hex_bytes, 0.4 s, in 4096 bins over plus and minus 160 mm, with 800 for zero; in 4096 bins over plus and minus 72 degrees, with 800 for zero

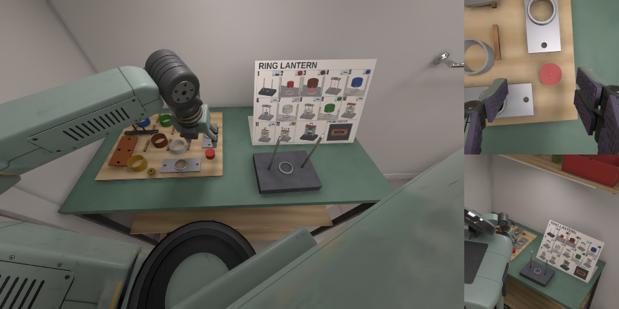R -98 362 347, 1 94 33, 100 0 -3, 73. Base. Head -27 52. Camera 480, 0 79 62, 100 0 0

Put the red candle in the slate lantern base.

7818A8ADD8008008008BE800800800800800
